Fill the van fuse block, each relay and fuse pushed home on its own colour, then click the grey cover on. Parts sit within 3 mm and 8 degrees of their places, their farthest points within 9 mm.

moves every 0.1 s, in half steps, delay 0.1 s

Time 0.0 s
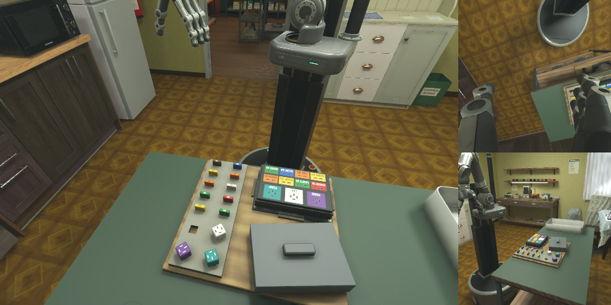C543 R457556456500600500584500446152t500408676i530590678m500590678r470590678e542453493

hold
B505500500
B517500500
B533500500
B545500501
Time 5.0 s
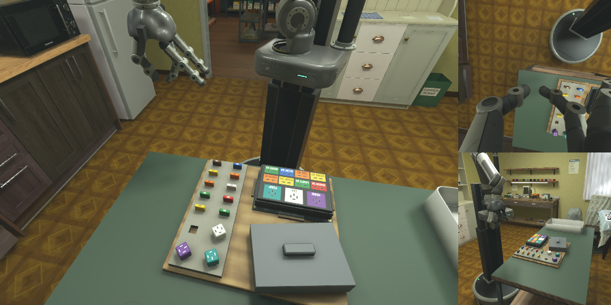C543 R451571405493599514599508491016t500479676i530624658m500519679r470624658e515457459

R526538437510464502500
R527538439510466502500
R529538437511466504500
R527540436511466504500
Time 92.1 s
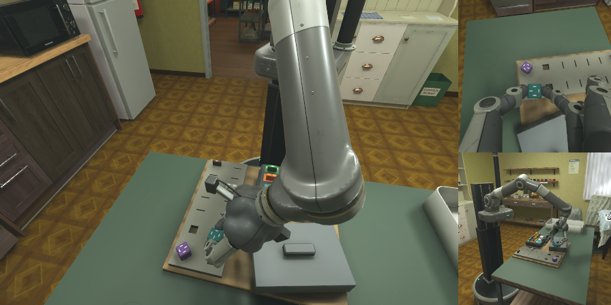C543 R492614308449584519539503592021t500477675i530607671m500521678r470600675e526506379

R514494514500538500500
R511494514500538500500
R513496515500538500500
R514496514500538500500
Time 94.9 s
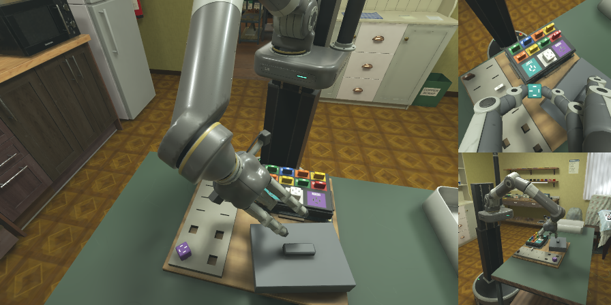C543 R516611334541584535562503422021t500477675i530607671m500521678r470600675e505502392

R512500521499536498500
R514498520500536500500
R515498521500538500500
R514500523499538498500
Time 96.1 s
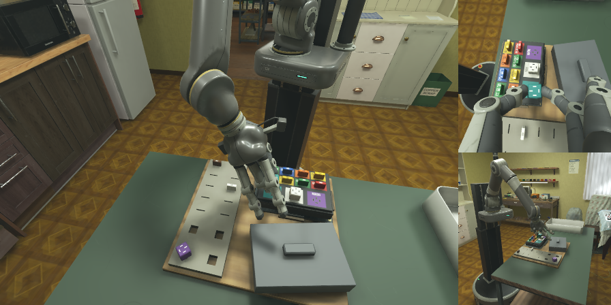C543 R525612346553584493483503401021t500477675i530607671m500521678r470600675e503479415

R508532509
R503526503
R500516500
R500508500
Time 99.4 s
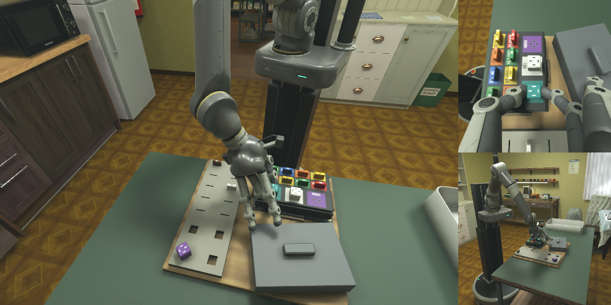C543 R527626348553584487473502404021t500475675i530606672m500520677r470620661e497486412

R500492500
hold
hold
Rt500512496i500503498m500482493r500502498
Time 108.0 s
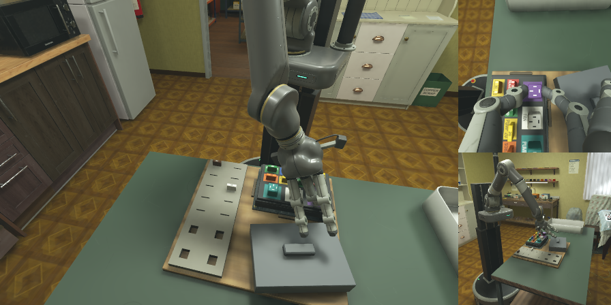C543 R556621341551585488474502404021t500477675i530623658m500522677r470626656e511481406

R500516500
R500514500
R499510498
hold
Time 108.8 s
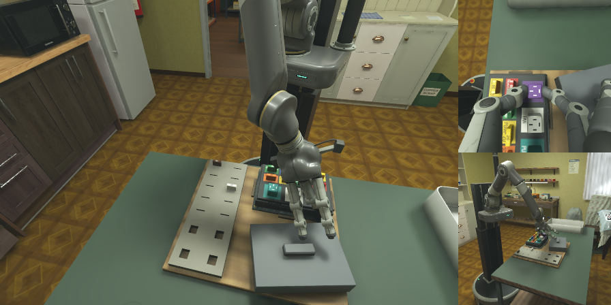C543 R556624342552585488474502404021t500477675i530623658m500522677r470626656e510483404

R500528500
R499520498
R499518498i500503497r500502498
R499504498
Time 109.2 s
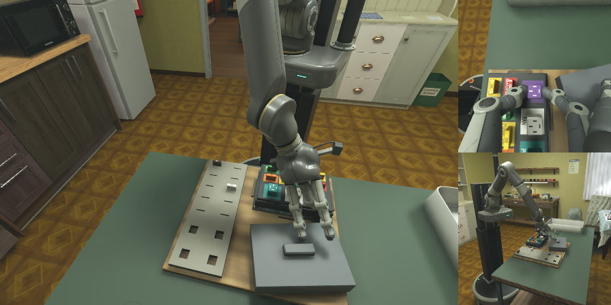C543 R556626342552585487474502404021t500477675i530623658m500521677r470626656e509485403

R499492498
R500492500
hold
R500494500
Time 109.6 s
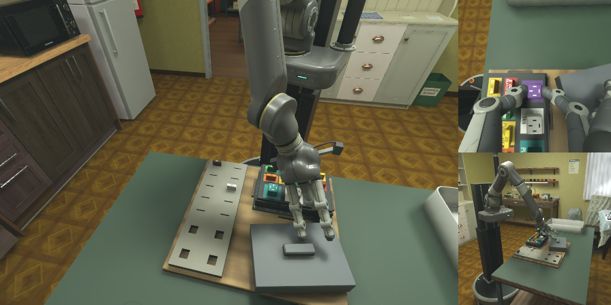C543 R556625342551585488474502404021t500477675i530626655m500521677r470626656e510484404

hold
Rt500517494m500475490
Rt500506498m500491497r500501500
Rt500499500m500501500r500501500
Rt500498500m500502500
Rt500497500m500503500
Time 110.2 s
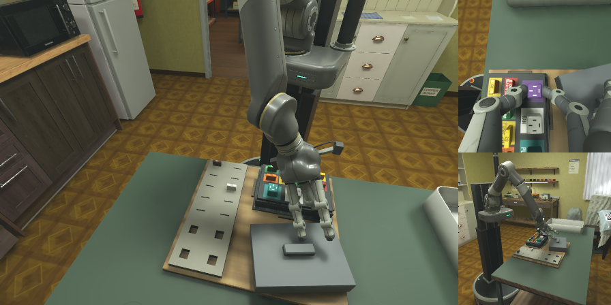C543 R556625341551585488473502404024t500475676i530626655m500522678r470626656e510484404

Rr500499501
Rt500498500
Rm500501500
R500496500t500498500i500499501m500501500r500499501
R500476500m500502500
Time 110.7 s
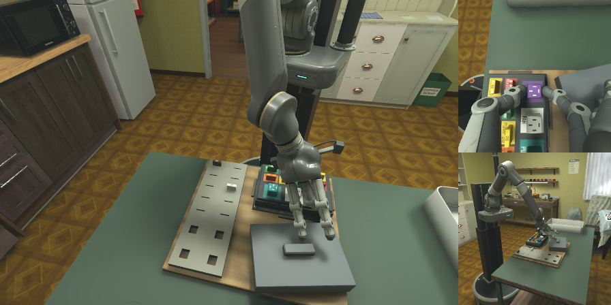C543 R556624341551585488473502404030t500472676i530626655m500525678r470626656e510483404

R497456497502498499500
R484450474498494494500
R469456447495488488500
R454476429496486485500
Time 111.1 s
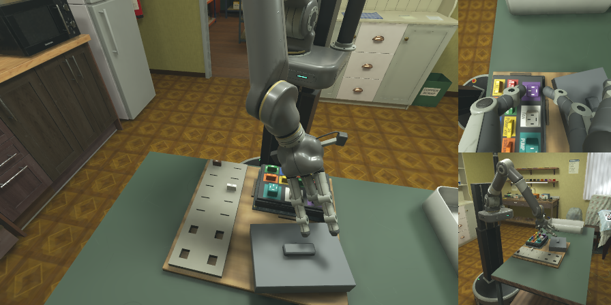C543 R555616339553584488475502403033t500471676i530625656m500527678r470625657e511480407

R449494420496486485500
R449504417494484484500
R451508416494484484500
R452514420497486484500
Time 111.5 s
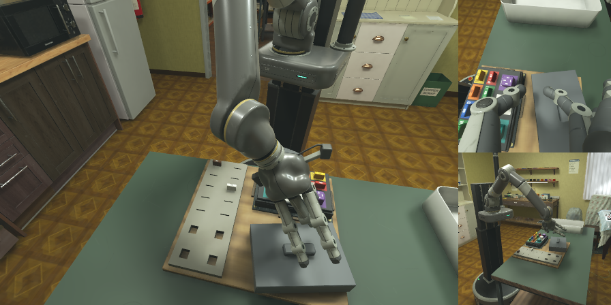C543 R545613322563577492487500401033t500471676i530625656m500527678r470625657e503492400

R458520431497488487500
R474528454496494493500
R491530479
R498520494
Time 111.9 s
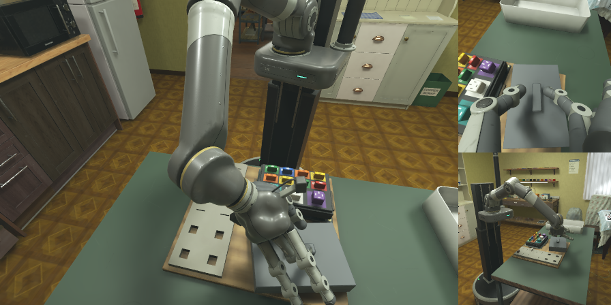C543 R536617308571571497497500400033t500471676i530625656m500527678r470625657e499512390

hold
hold
hold
R498512501
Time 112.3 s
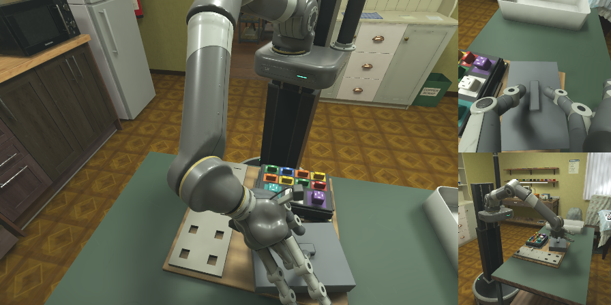C543 R536620307570571497496499400033t500471676i530625656m500527678r470625657e499514390

R497526500500502500500
R499532498
R499526498
R498514501
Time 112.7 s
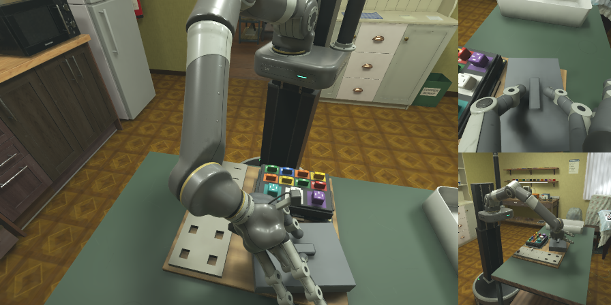C543 R536625307571571496495499400033t500471676i530625656m500527678r470625657e498517389

R498504501
R500500500
hold
Rt500504500m500496500
Rt500505500
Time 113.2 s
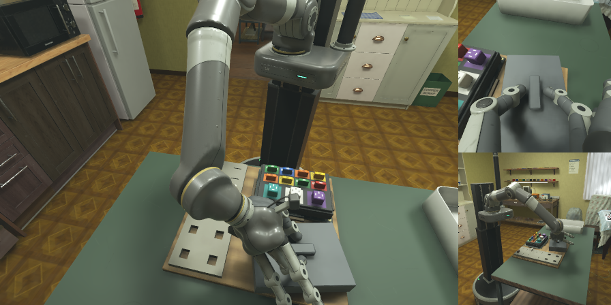C543 R536627307570571496495499400033t500471676i530625656m500527678r470625657e498519388

R502498499500498500500t500505500m500496500
Rt500505500m500496500
Rt500505500m500496500
Rt500505500m500496500
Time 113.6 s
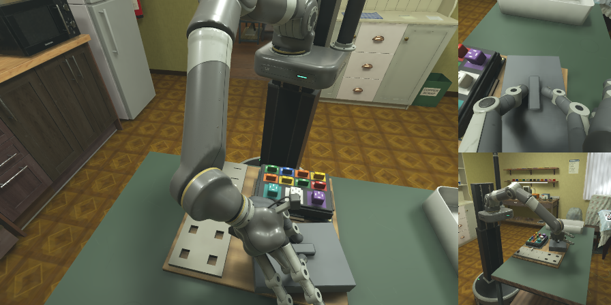C543 R536626307570571496496499400024t500476676i530625656m500523678r470625657e499519388

Rt500501500m500499500
Rt500508497i500496504m500486495r500497502
R500496500t500516493i500493506m500474489r500494505
R500472500t500522490i500493506m500466483r500492507
R498442501i500492506m500468484r500492506
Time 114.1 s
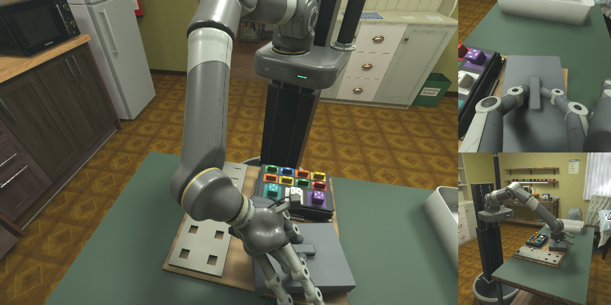C543 R536626307570571497496499400019t500478676i530622659m500520678r470622659e499519388

R501416507500506500500t500522491i500492506m500467484r500492506
R503406519500510500500i500492506r500492506
R508426550502512499500i500492505r500492505
R514458582502512499500i500492505r500492505
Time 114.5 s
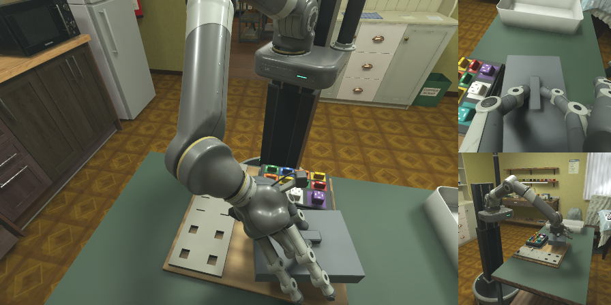C543 R536610308570571493492499400017t500479675i530613666m500520677r470613666e499505394

R515482599500512500500i500492505r500492505
R517494605500512500500i500492505r500492505
R518500607502510499500i500492505r500493504
R517500605500510497500
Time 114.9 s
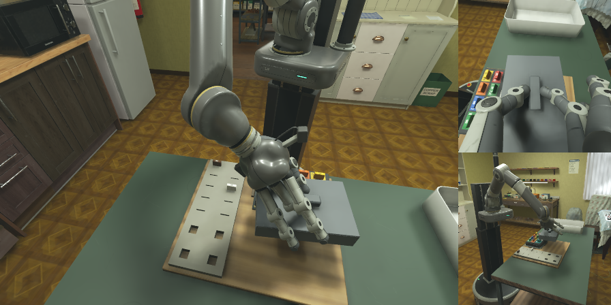C543 R539604329569571486482498402017t500479675i530604672m500520677r470604672e498487410

R515502597502510499500
R515504587502508499500e503464547
R512518565502506499500r500498501e496486527
R508532540
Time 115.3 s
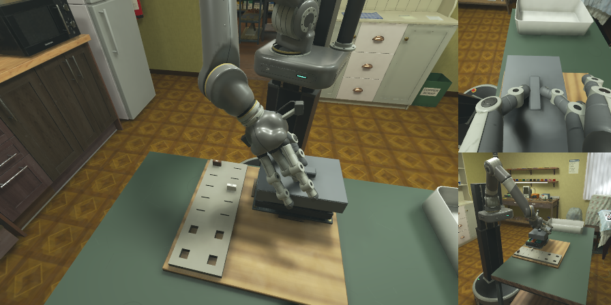C543 R543605350568571480474498404017t500479675i530598675m500520677r470599675e497478424

R503532519
R499526506
R500514500
R500504500
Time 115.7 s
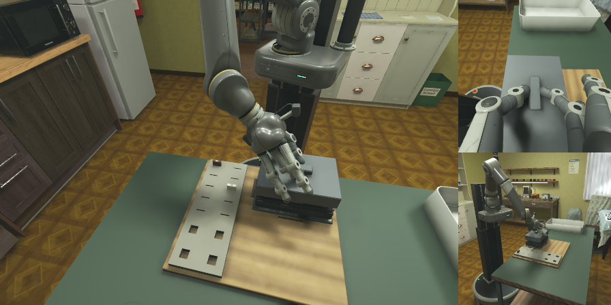C543 R544611355568571480473499404017t500480675i530598675m500520677r470597676e494480424

hold
hold
R502506499
R500512497
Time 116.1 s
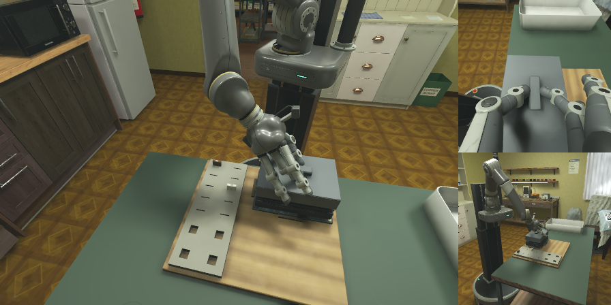C543 R544612355568571480473499404017t500480675i530598675m500520677r470597676e494481424

R500514497
R502514499
R500514500
R500514500
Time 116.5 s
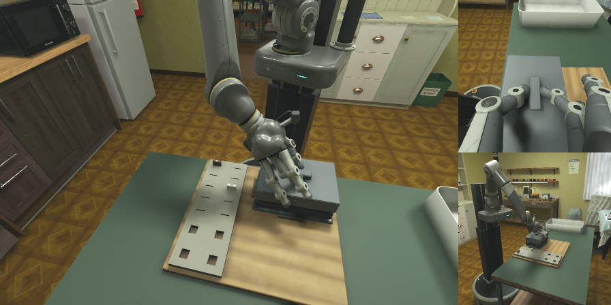C543 R544616355568571480473499404017t500479675i530598675m500520677r470597676e492483422

hold
hold
hold
hold
R500508497
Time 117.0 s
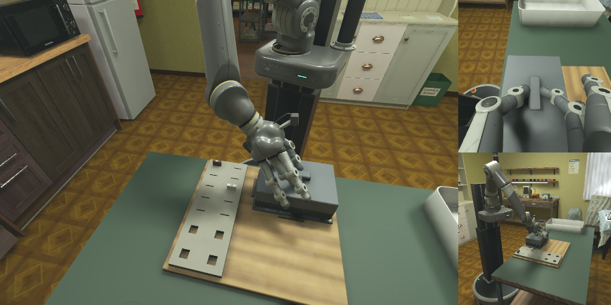C543 R544617355568571480473499404017t500479675i530598675m500520677r470597676e491484421

R500516497
R499520498
R500524497
R500526497
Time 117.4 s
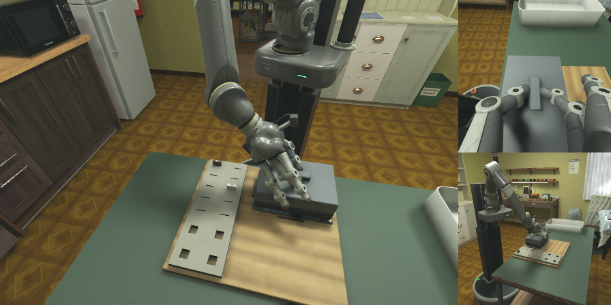C543 R544618355568570480473499404017t500480675i530598675m500520677r470597676e490486421

R500522497
R500510497
R500498497
R500498497
